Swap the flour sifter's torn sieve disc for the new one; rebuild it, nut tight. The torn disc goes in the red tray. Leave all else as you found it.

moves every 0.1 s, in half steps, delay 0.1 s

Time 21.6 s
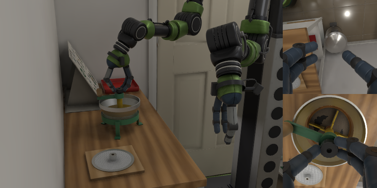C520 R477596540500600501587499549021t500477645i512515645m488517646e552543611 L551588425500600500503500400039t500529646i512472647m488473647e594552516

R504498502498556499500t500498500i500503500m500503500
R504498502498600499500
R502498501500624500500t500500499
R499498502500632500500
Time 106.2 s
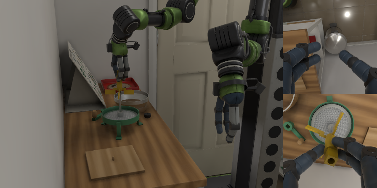C520 R477585540500600500549500413011t500485645i512511646m488514646e541527592 L552588425500600500503500400030t500524646i512477647m488477647e594552516

R503488499500502500500
R503492497
R503498497
R504506502
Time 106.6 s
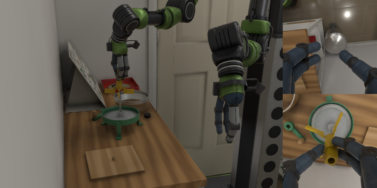C520 R477583540500600500548500413011t500485645i512511646m488514646e541526592 L552588425500600500503500400030t500524646i512477647m488477647e594552516

R503510503
R503512503
R501512503
R501510503
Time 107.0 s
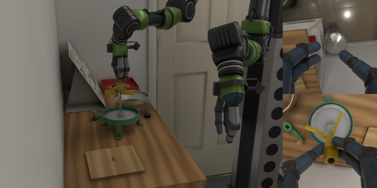C520 R478585540500600500548500412011t500485645i512511646m488514646e541526592 L552588425500600500503500400030t500524646i512477647m488477647e594552516

R501506503
hold
hold
hold
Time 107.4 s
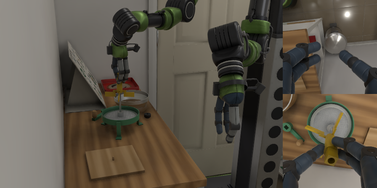C520 R477587540500600500548500412011t500485645i512511646m488514646e541526591 L552588425500600500503500400030t500524646i512477647m488477647e594552516

R503508503
R503520503
R503538503
R501550503
R501564503
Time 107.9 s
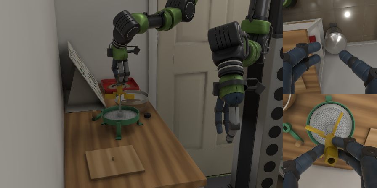C520 R477590540500600500548500412011t500485645i512511646m488514646e541526591 L552588425500600500503500400030t500524646i512477647m488477647e594552516

R501570503t500510496i500492496
R503564503t500512495i500491496m500490496
R503552503t500513494i500490495m500488495
R503538503t500514494i500489495
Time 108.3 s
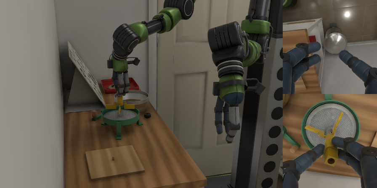C520 R477601540500600500548500412011t500485645i512511646m488514646e539522589 L552588425500600500503500400030t500524646i512477647m488477647e594552516

R501526503t500510496i500492497m500491497
R501514503t500503499i500497499m500497499
R501506503t500499500i500501500m500501500
R503502503500498500500t500498500i500502500m500502500
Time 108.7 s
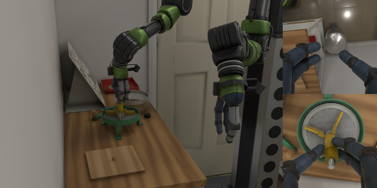C520 R477607539500600500548500413011t500485645i512511646m488515646e537518586 L552588425500600500503500400030t500524646i512477647m488477647e594552516

Rt500497500i500503500m500503500
Rt500496500i500504500m500504500
Rt500494500i500508500m500506500
Rt500496500m500504500
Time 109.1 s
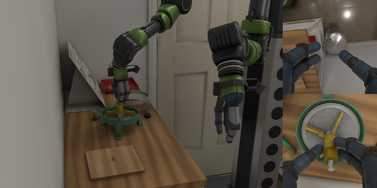C520 R477608539500600500549500413017t500481645i512514646m488518646e536517586 L552588425500600500503500400030t500524646i512477647m488477647e594552516

hold
hold
hold
R504496506
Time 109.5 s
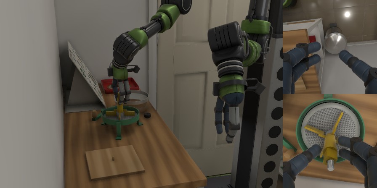C520 R477608539500600500549500413027t500477645i512521646m488521646e536517586 L552588425500600500503500400030t500524646i512477647m488477647e594552516

hold
hold
hold
hold
R503480503
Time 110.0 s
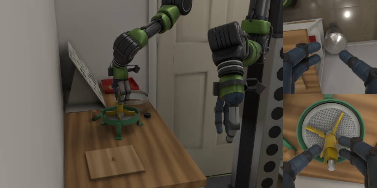C520 R477607540500600500549500413027t500477645i512521646m488521646e537518586 L552588425500600500503500400030t500524646i512477647m488477647e594552516

R503460503
R503428503
R504402506500498500500i500501500
R510382513503488503500t500504499i500498500m500497499
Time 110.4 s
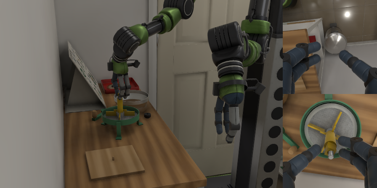C520 R477600540500600500549500413027t500477645i512521646m488521646e539523589 L552588425500600500503500400030t500524646i512477647m488477647e594552516

R521380528507476509500t500502500i500499500m500499500
R539416557512462514500t500504499i500497499m500497499
R556462584516454518500t500500501i500499501m500499501
R565516603517454516500t500503500i500498500m500497500
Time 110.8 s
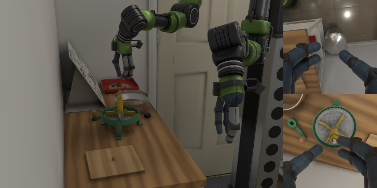C520 R481583545494600503561506421022t500480645i512520646m488520646e546532596 L552588425500600500503500400030t500524646i512477647m488477647e594552516

R566550606515460515500t500499501i500499501m500500501
R563572604512466512500
R560584599511470511500t500499500m500499500
R558588594511472511500m500499500
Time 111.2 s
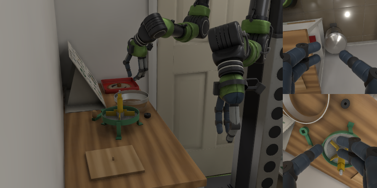C520 R492591562484598509577518438021t500480645i512519647m488519647e562547614 L552588425500600500503500400030t500524646i512477647m488477647e594552516

R559588592509472510500t500501500i500499500
R555584590509474510500
R551578584507476509500
R543564568506480507500
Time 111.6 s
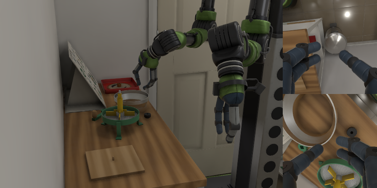C520 R501605577477597512584526453020t500481645i512518647m488518647e576554632 L552588425500600500503500400030t500524646i512477647m488477647e594552516

R531546550504486506500
R518526529
hold
hold
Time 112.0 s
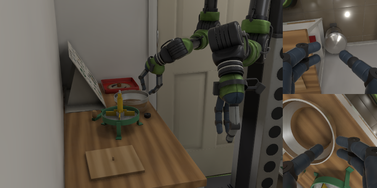C520 R506613585473596512587529460020t500481645i512518647m488518647e583555643 L552588425500600500503500400030t500524646i512477647m488477647e594552515

hold
hold
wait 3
R500500500
hold
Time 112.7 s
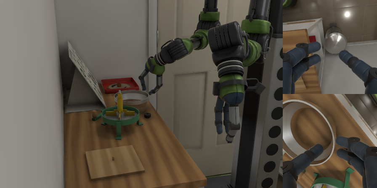C520 R506613585473596512587530460020t500481645i512518647m488518647e583555643 L552588425500600500503500400030t500524646i512477647m488477647e594552516

hold
hold
R501514503500498500500
R500528504m500499500
R500544504t500504499i500496499m500496499
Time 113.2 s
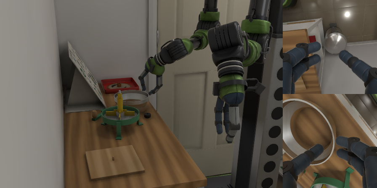C520 R506614585473596512587530460020t500481645i512518647m488518647e583555643 L552588425500600500503500400030t500524646i512477647m488477647e594552515

R500548504t500503500i500497500m500497500
R499546502t500504500i500495500m500495500
R501538503t500504500i500496500m500496500
R501524503500498500500t500504500i500495500m500495500
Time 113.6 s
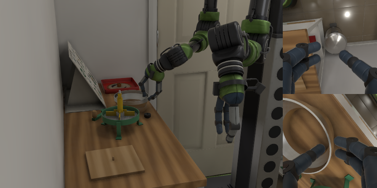C520 R506622585473596512587530461014t500484645i512515646m488515646e583555642 L552588425500600500503500400030t500524646i512477647m488477647e594552515

Rt500504500i500495500m500495500
Rt500504500i500496500m500495500
R501500503498498499500t500504500i500495500m500495500
Rt500504500i500495500m500495500
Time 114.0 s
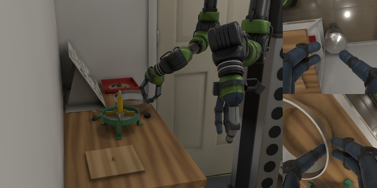C520 R506625585473596512587530461003t500489645i512510647m488509647e582555641 L552588425500600500503500400030t500524646i512477647m488477647e594552515

Rt500501499i500499499m500499499
R501498503500500500500t500517491i500487493m500487493
Rt500531479i500476486m500475485
Rt500538470i500470480m500469480
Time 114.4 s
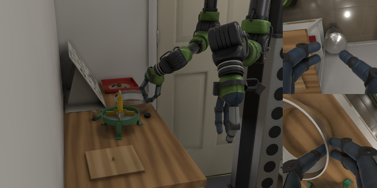C520 R506625585473596512588529462000t500491644i512506645m488506646e582555642 L552588425500600500503500400030t500524646i512477647m488477647e594552516

R502498501t500536471i500471481
R502490501t500536472
R503474499
R501450487
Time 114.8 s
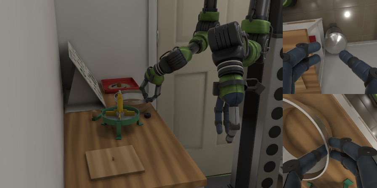C520 R506624585474596512588529462000t500493644i512505645m488505645e582555642 L552588425500600500503500400030t500524646i512477647m488477647e594552515

R497426471
R492406451
R490394435
R490388426
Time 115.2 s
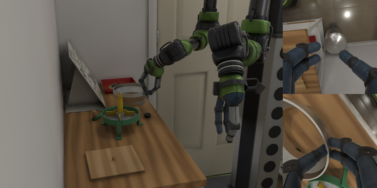C520 R505612580474596511588529462000t500493644i512505645m488505645e581555640 L552588425500600500503500400030t500524646i512477647m488477647e594552515

R489388422
R488390419
R488392419
R489392417
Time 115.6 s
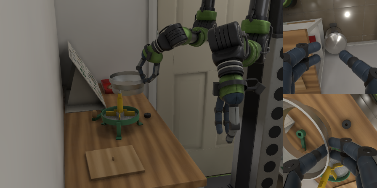C520 R502594566474596511588529462000t500493644i512505645m488505645e576554630 L552588425500600500503500400030t500524646i512477647m488477647e594552515

R489394417
R489396413
R486400410
R485418402
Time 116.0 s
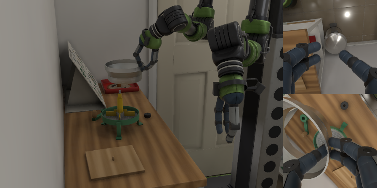C520 R500576551474596512588529462000t500493644i512505645m488505645e569549615 L552588425500600500503500400030t500524646i512477647m488477647e594552516

R484448394
R488496404
R491550429499502502500
R497586462
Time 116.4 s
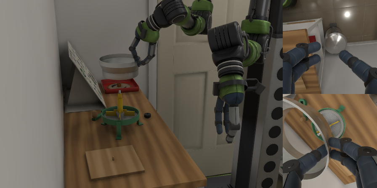C520 R497570534474596512588529462000t500493644i512505645m488505645e563541599 L552588425500600500503500400030t500524646i512477647m488477647e594552516

R500598485
R503594499
R503586503
R503582503
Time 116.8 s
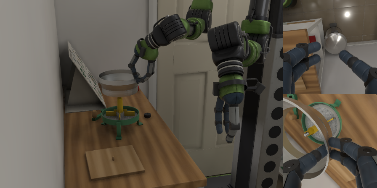C520 R496586530474596512587529461000t500493644i512505645m488505645e562539596 L552588425500600500503500400030t500524646i512477647m488477647e594552516

R503580503
R503574503
R503562503
R503542503
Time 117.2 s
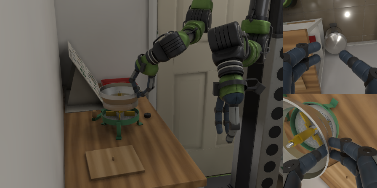C520 R496600530474596512587529461000t500493644i512505645m488505645e562538595 L552588425500600500503500400030t500524646i512477647m488477647e594552516

R501522503
hold
hold
hold
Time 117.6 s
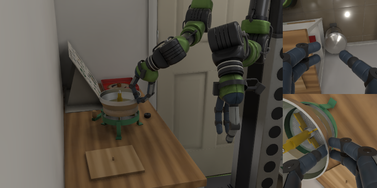C520 R496604530474596512587529461000t500493644i512505645m488505645e561538594 L552588425500600500503500400030t500524646i512477647m488477647e594552516

R502504501
R500514500497500501500
R499522502
R500526504
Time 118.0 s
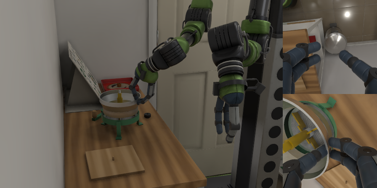C520 R496606530474596511587528461000t500493644i512505645m488505645e561537594 L552588425500600500503500400030t500524646i512477647m488477647e594552516

R503524503
R503522503t500528481i500478488m500477487
R501514503t500510495i500492497m500491496
R501508503t500499500i500501500m500501500
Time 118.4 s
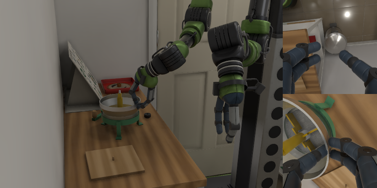C520 R496610530474596511587528460000t500492644i512505645m488505645e561537593 L552588425500600500503500400030t500524646i512477647m488477647e594552516

Rt500498500i500502500m500502500
R503500503500498500500t500498500i500503500m500503500
Rt500497499i500504500m500504500
Rt500494500i500508501m500508501
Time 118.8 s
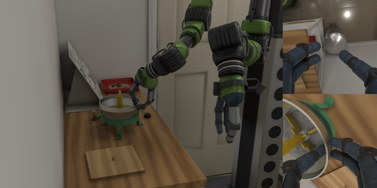C520 R496611530473596510588528461002t500489644i512508645m488508645e561536593 L552588425500600500503500400030t500524646i512477647m488477647e594552516

Rt500493501
Rt500496501i500506501m500506501
R501490503t500498501
R501476503
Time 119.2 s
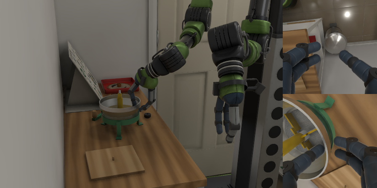C520 R496611530474596510588528461015t500483645i512515646m488515646e561537593 L552588425500600500503500400030t500524646i512477647m488477647e594552516

R500448504500498500500t500499500i500502500m500502500
R498418506499496497500t500499500
R488398519499490493500t500497500i500504500m500504500
R472392536498484490500m500503500
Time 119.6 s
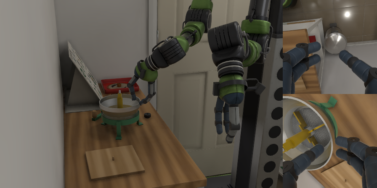C520 R496602530474596510589528463018t500482645i512517646m488517646e562539595 L552588425500600500503500400030t500524646i512477647m488477647e594552516

R450410562499478487500t500495500i500505500m500505500
R432438584499476487500
R420472597500474485500t500496500i500504500m500504500
R415500603499476487500m500503500
